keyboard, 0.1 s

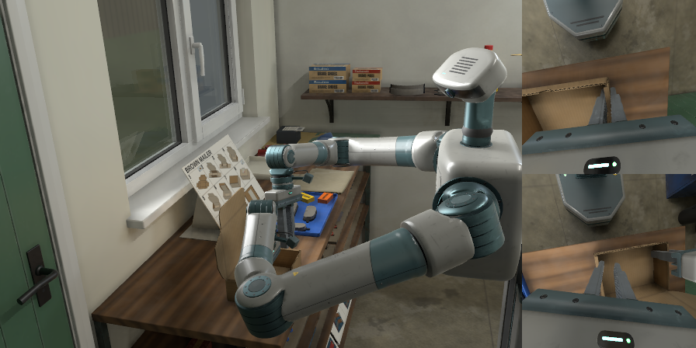R 40 721 1360, 4 97 -23, -59 -17 -79, 24. L -26 800 1184, 0 100 0, -33 0 -94, 9. Base. Camera 821, -2 34 94, 100 6 0

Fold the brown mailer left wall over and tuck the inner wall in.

R> a2 r2 s5 k3 e3 l1 L> x9
